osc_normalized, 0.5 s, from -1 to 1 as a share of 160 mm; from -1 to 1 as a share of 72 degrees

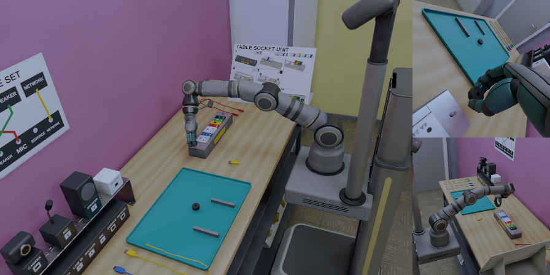R 563 150 91, 0 0 -100, -22 98 0, 19, tips 13 25 104, 21 57 105, 5 57 105. Base. Camera -51 1169 900, 40 -73 -56, -90 -42 -10

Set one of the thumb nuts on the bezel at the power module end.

[0.003, -0.010, 0.002, 0.000, 0.000, 0.000, 0.89, 0.000, 0.000, 0.000, 0.000, 0.000, 0.000, 0.000, 0.000, 0.000, 0.000, -0.226, 0.001]
